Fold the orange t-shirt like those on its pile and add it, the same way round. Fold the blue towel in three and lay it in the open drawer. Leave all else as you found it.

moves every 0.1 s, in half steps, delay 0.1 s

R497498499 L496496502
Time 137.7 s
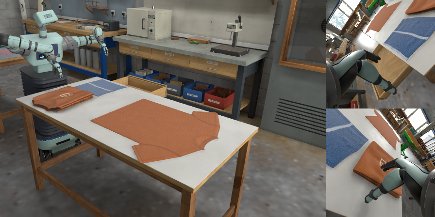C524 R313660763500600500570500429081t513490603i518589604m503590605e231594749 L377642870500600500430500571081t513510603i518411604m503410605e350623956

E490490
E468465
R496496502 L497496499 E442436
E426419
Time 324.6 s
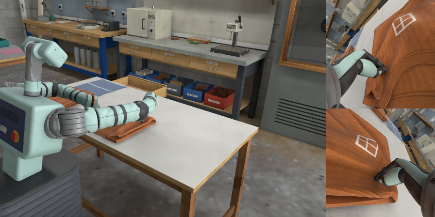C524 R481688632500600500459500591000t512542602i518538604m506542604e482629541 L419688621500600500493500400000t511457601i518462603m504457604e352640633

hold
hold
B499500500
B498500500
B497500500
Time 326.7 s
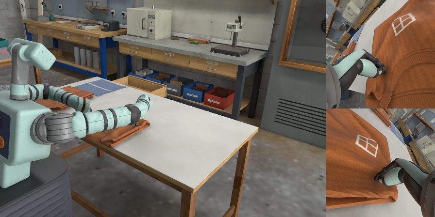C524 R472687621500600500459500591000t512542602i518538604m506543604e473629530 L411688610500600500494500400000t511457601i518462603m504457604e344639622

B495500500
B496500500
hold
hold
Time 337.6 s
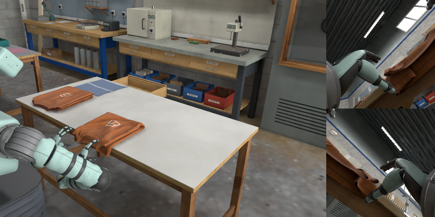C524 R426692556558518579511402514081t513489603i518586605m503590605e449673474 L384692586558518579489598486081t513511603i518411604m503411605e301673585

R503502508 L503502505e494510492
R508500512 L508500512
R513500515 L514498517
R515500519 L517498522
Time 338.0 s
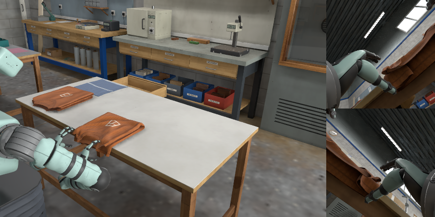C524 R428694558558517579510402514081t513489603i518586605m503590605e448674475 L386694589559517579490598486081t513511603i518411604m503411606e300675583

R517498522 L520498525
R516496523 L520498525
R517498522 L517498525
R516498520 L516496523
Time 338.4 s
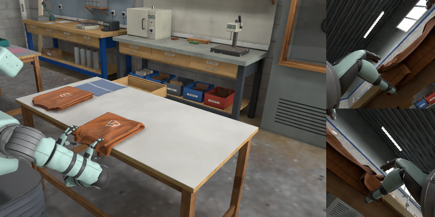C524 R431694563558517579510402514081t513489603i518586605m503590605e448673477 L390694594559517579490598486081t513511603i518411604m503411605e303673584

R514496517 L516496520e518492505
R511496512 L512498514e515494504
R506498508e496506501 L506498508e511496502
L502498503
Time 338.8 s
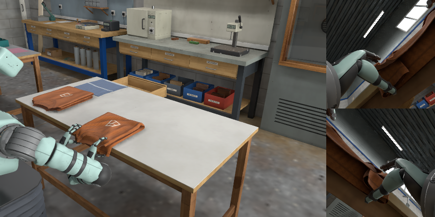C524 R435694567558517579510402514081t513489603i518586605m503590605e448672480 L394694599559517579490598486081t513511603i518411604m503411606e306672585

L500496500
hold
hold
hold
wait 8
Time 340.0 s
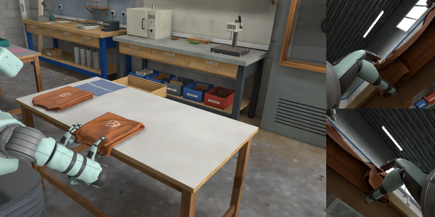C524 R435694567558518579511402514081t513489603i518587605m503590605e448673479 L394694599559518579489598486081t513511603i518411604m503411606e306671585

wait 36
R499500498 L499500498
R499504498 L499504498
R499510498 L499510498
R499512498 L499512498
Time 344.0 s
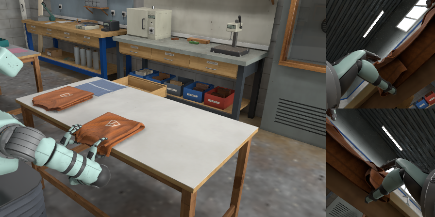C524 R435695567558517579510402514081t513489603i518588605m503590605e447673479 L394695599559517579490598486081t513511603i518411604m503411605e306672585

R499510498 L499510498
R500508500 L498508501
R500504500503500498500 L500504500503500498500e499514488
R500502500505500497500 L500502500507500495500e500516486
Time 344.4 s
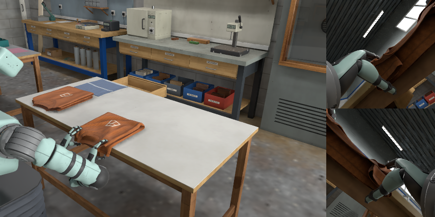C524 R435698567558517579510401514081t513489603i518588605m503590605e446675479 L394698599559517579490599486081t513511603i518411604m503411605e307674584

R501500502508500494500 L501502502508500494500
R501500502509500492500 L502498503509500492500
R501498502507500493500 L501500502507500493500
R501498502507500495500 L500498500505500497500
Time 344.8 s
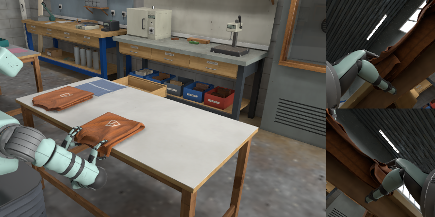C524 R435699568559510580505400508081t513489603i518588605m503590605e444676480 L394698600559509580495600492081t513511603i518411604m503410605e307676581

L499498498503500498500
hold
hold
hold
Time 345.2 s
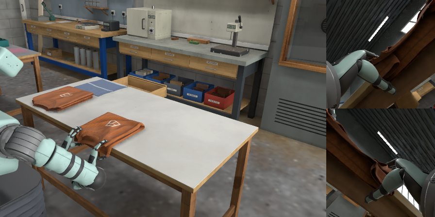C524 R435699568559507580504400506081t513489603i518588605m503590605e443677480 L395699600559507580496600494081t513511603i518411604m503410605e308677580

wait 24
R500498500505500497500 L500496500503500498500
R501498502508500494500 L501498502508500494500
R502500503513500491500e478518503 L502500503513500491500e510520476
R503500505514500488500 L503500505515500487500
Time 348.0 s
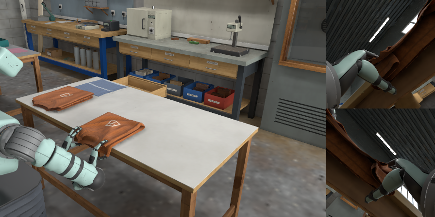C524 R436699568559503581502400502081t513489603i518588605m503590605e441678481 L395699600560503580498600497081t513511603i518411604m503410605e309678579

R505498504514500488500e472520505 L503498505514500488500
R504498502512500492500t500501501i500501500m500499500 L502498503512500492500t500499500m500501499e512516479
R500498500507500495500 L501496502m500501499
R499494498t500504501i500498500m500496500 L499494498502500499500t500497501i499503501m500502500
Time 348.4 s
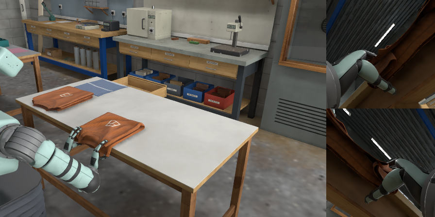C524 R437699570559490580494400492081t513489603i518588605m503589605e436682481 L396699602559490580506599508081t513511603i518411604m503411605e312682574

R499490498i500498501m500497500 L499492498502500499500m500503500
R499490498502500499500t500504501i500496501m500497500 L499492498t500494501i500505501m500504501
R499490498t500504501i500496500m500496500 L499490498502500499500t500491502i500504501
R500490500i500495500m500495500 L499488498t501477503i500513503m500507501
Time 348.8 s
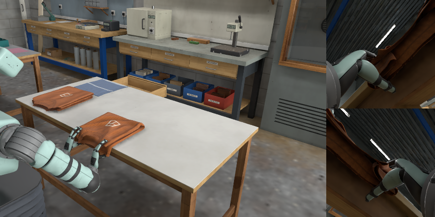C524 R437698570559489580493401491081t512493604i518586605m503586605e436682482 L396698602559489580507599509081t512507604i517415605m503414605e312683574

R500490500t500503500i500496500m500495500 L499488498t502464498i499522502m500512500
R499488498t500503500i500495500m500495500 L499490498t502460495i499526501m500514500
R499490498m500495500 L499490498t502471492i500520498m500511499
R499492498i500496500m500495500 Lt502477489i500519494m500519496
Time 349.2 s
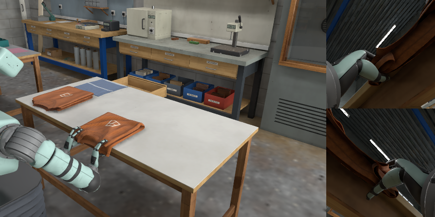C524 R437696570559488580493401491071t512496605i518580605m503580605e437682481 L396696602559488580507599510035t514477605i517433608m503425606e311682575

Rt500501499m500497500 L497490499t501486494i500511497m500511498
R498492497500500500500t500503499i500497500m500497500 L498490497500500500500t500496498i500509497m500509499
R497492495497500502500t500504500 L495490493497500502500t499509500i500498499m500499501
R495492493492500506500t500505500i500497500m500497500 L494490492493500505500t499506500i500500499m500501501
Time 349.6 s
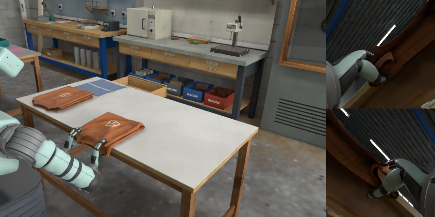C524 R437695570559489580493401491064t513499605i518576605m503576605e438681481 L396695602559489580507599509031t514479604i517436606m503435604e311682575

R495492493490500510500t500507500i500496500 L494492492488500508500t499511500i500493499m500495501
R494492495488500511500t501522499i500486499m500493499 L494492495487500509500t499506500i500497499m501499500
R495490493487500509500t502535494i499477497m500487498 L495492496487500509500t499508500i500493500m501493500
R495490493487500509500t503535491i499476495m500485498 L495492493488500511500t500501500i500498500m500498499
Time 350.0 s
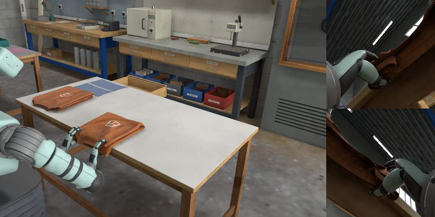C524 R436695569559499580499400499050t513509605i518570605m504572605e441679479 L395694601559498580501600501045t513489604i517432605m503432606e307680578

R497490495488500508500t502523493m500486498 L495490493488500511500t500501500
R495490496492500506500t501513496i500489498m500492500 L497490495490500507500t500499500
Rt500508498i500493500
R497494495498500501500t500507499i500495500m500497501
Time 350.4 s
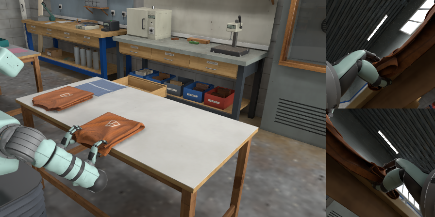C524 R435694568559510580506400508023t514522604i517557604m503558604e445677477 L394694600559510580494600492049t513492604i517430605m503430605e304678581

Rt500506499m500497500
R499498498500500500500t499500500m500497500
Rt499497501i501497500
Rt499497501i501498500m500498500
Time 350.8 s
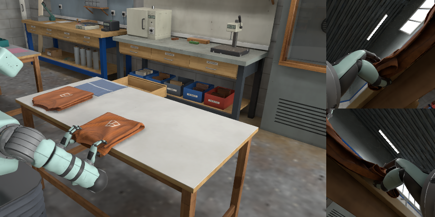C524 R435693567559510580506401508016t513527603i517555605m503557605e445677476 L394693599559510580494599492048t512491604i517430605m503430605e304678581

R499500498t500497501
Rm500498500 L498496501
hold
hold
Rt500499500
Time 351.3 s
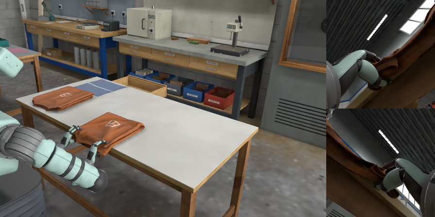C524 R435693567559510580506401508020t513523604i518555605m503556605e445677476 L394693600559510580494600492048t512491604i517430605m503430605e304678581

hold
Lt500499500i500501500
R500498500498500501500i500499500 L500496500498500501500t500495500i500503500m500501500
R500496500497500502500m500499500 L500494500497500502500t501486499i500509500m500504500
R499494498497500502500i499500500 L499490498497500502500t502474495i500517498m500509499
R501492497497500502500 L498490497t503464488i500524494m500514497
R501490497 L499490498499500503500t503469488i500521494m500514497
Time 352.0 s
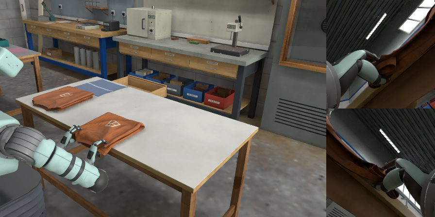C524 R435693568559512580507401510021t513523604i518556605m503556606e446676476 L394693600559513580493599490032t513481604i517439605m503434605e303677581

R499490498498500501500 L499490498498500504500t501485494i499513496m500511498
R499490498499500503500i501500500 L499490498t500496499i499508498m500505500
R499490498499500503500 L499490498498500501500t499500501i499506499m500503501
R499490498497500502500 L498490497497500502500m500503500
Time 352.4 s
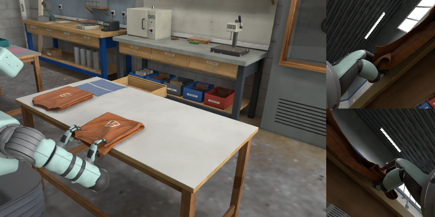C524 R435691567559514580509401512020t513523604i517556605m503556605e447675475 L394691600559515580491599488005t514464600i517447603m503445603e302676582

R499490498i500499500m500499500 L499490498t500501501i500505499m500503500
R499488498497500502500 L499488498497500502500t501491497i500510497m500506498
R499488498497500502500t501514496i499490497m500495498 L499488498497500502500t502484493i500514495m501508498
R499488498497500502500t503527489i499482493m500490496 L497488499497500502500t503477488i500519492m501510496
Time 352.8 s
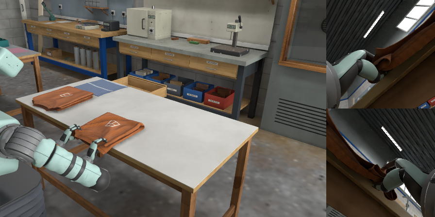C524 R435690567558518579511402514020t513523604i518555605m503555605e448674475 L394690600558518579489598486006t514466601i517449604m503447604e302675583

R497490499497500502500t504534483i499477490m501488495 L497488499t503476486i499521491m501510496
R499490498t499491503i500505502m500498502 L499490498498500501500t503475486m500510496
R499492498498500501500t500500501i500499500m500500501 Li498522490m500511496
Rt502515494i500488496m500495498 Lt502474485m500511495
